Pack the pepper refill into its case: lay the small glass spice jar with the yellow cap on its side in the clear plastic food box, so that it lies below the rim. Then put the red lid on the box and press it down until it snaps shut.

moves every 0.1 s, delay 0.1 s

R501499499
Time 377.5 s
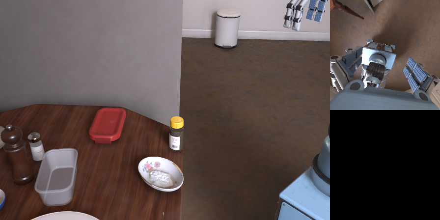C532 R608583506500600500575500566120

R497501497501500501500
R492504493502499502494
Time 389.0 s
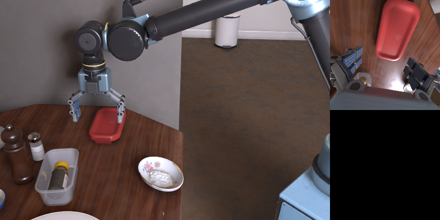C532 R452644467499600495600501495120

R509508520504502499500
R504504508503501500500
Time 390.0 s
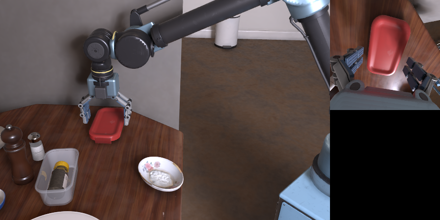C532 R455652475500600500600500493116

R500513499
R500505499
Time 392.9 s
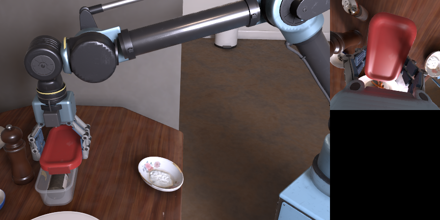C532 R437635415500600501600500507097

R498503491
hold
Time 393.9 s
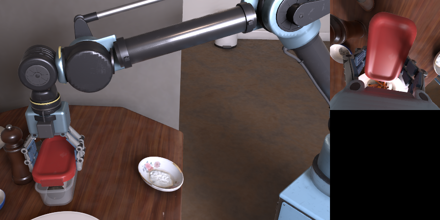C532 R434638410499600498600502508097

R501508501494499505500
R501506500496500503500
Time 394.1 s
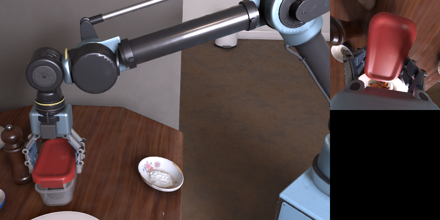C532 R434641410493599492599507508097

R501504499
R501503499
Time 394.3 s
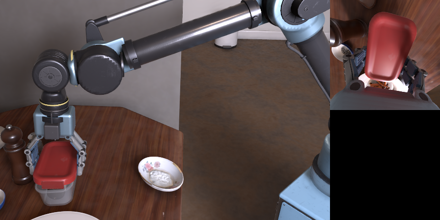C532 R434642410491599489599510508097

R501501497
R501500495
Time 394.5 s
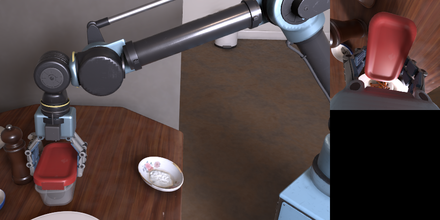C532 R434643410491599489599510508097

R501501495503500501500
R501502497506500501500
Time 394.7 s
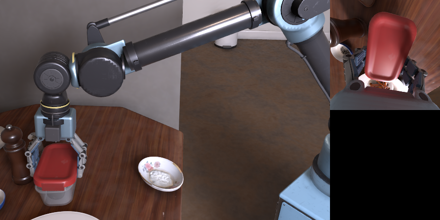C532 R434643410491599489599510508097

R500503498507501501500
R499503499507501500500
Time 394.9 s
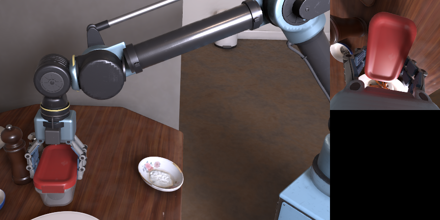C532 R434644409490599493599511508097

R498501499
R497500498502500500500
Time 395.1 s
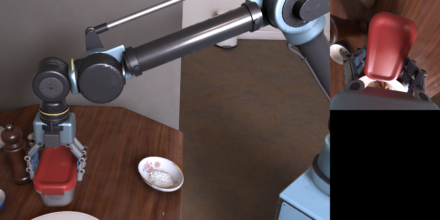C532 R434645409490599497599511508097

R498502499501500498500
R499503499501500495500
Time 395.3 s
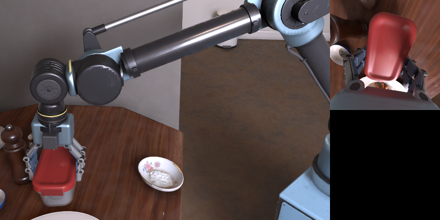C532 R433645409490599499599510508097

R499504499501500493500
R499505499501500493500
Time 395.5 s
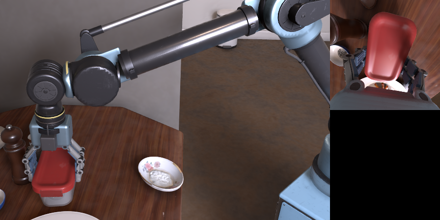C532 R433646409492600499599508508097

hold
R501500500500500498500
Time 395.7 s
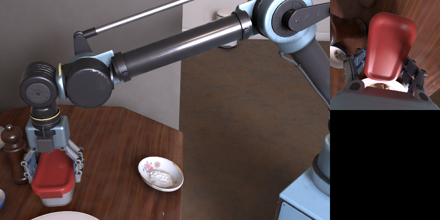C532 R433647409498600500600502508097

hold
R501500499
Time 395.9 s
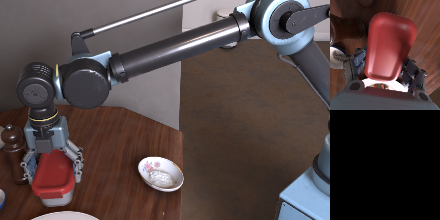C532 R433647409499600500600501508097

R500501499500500500510
R501500499500500500509
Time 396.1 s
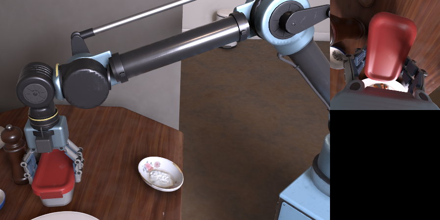C532 R433647409499600500600501508097

hold
hold
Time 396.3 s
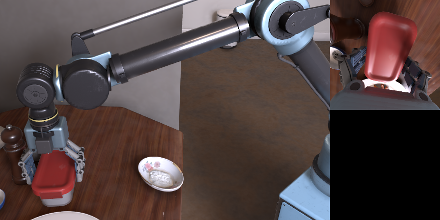C532 R433647409499600500600501508107

R500498499
R500491499
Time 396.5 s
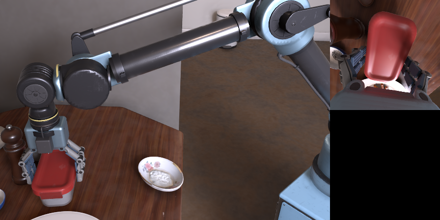C532 R433647409499600500600501508106

R500483499
R501477500
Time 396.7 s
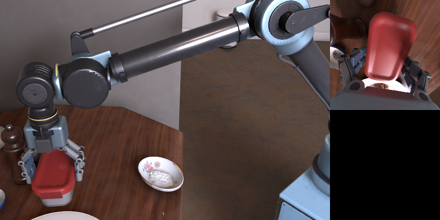C532 R433646409500600500600500508106

R501476500
R501482499
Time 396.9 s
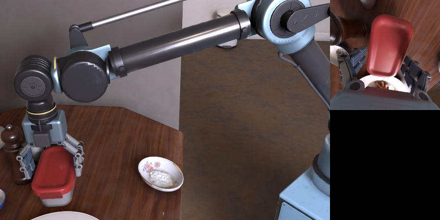C532 R433642409500600500600500508106

R500490499500500500460
R500497501500500500460
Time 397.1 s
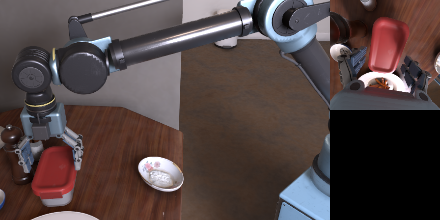C532 R433637409500600500600500508106

R500500504500500500460
R500503506500500500460
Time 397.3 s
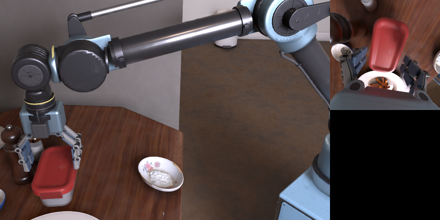C532 R433637409500600500600500508095

R500505507500500500460
R500506507500500500460
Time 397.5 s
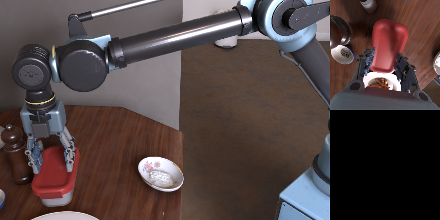C532 R432638410500600500600500508066

R500506505500500500460
R501507503500500500460
